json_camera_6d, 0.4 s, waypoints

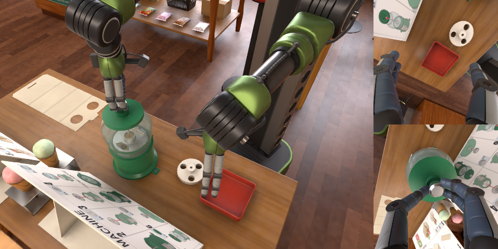R -170 -58 665, 2 78 62, 6 62 -78, 18, tips 0 -18 144, 12 16 146, -12 18 146. L 58 98 632, -5 69 72, 8 -71 70, 126, tips 0 75 145, 12 -74 147, -12 -74 147. Base. Camera 1502, 0 -67 -75
{"right": {"position": [-0.170, -0.058, 0.665], "rotation": [0.998, -0.050, 0.036, 0.059, 0.619, -0.784], "gripper": 0.018, "thumb": [0.000, -0.018, 0.144], "index": [0.012, 0.016, 0.146], "middle": [-0.012, 0.018, 0.146]}, "left": {"position": [0.058, 0.098, 0.632], "rotation": [-0.996, -0.088, 0.018, 0.076, -0.715, 0.695], "gripper": 0.126, "thumb": [0.000, 0.075, 0.145], "index": [0.012, -0.074, 0.147], "middle": [-0.012, -0.074, 0.147]}, "base": [0.000, 0.000, 0.000]}

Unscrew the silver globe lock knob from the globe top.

{"right": {"position": [-0.172, -0.058, 0.663], "rotation": [0.367, -0.693, 0.620, 0.918, 0.160, -0.364], "gripper": 0.003, "thumb": [0.000, 0.015, 0.124], "index": [0.012, -0.009, 0.133], "middle": [-0.012, -0.010, 0.133]}, "left": {"position": [0.058, 0.098, 0.632], "rotation": [-0.996, -0.088, 0.018, 0.076, -0.715, 0.695], "gripper": 0.126, "thumb": [0.000, 0.075, 0.145], "index": [0.012, -0.074, 0.147], "middle": [-0.012, -0.074, 0.147]}, "base": [0.000, 0.000, 0.001]}
